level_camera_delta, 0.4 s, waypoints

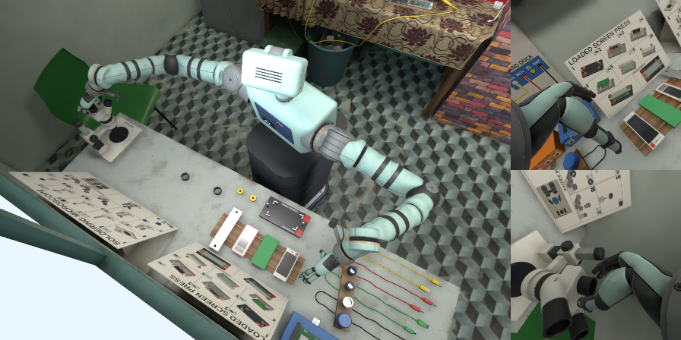R -733 913 791, -36 85 38, -70 3 -71, 49, tips 13 9 104, 18 70 105, 3 70 105. L 126 930 153, -25 95 19, 65 2 76, 81, tips 13 10 103, 18 -89 104, 3 -90 105. Base. Camera 1159, -5 89 46, 100 5 0

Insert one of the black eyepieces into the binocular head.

R538440458501490516500t500499500i500500500m500501500 L500500500500500500500
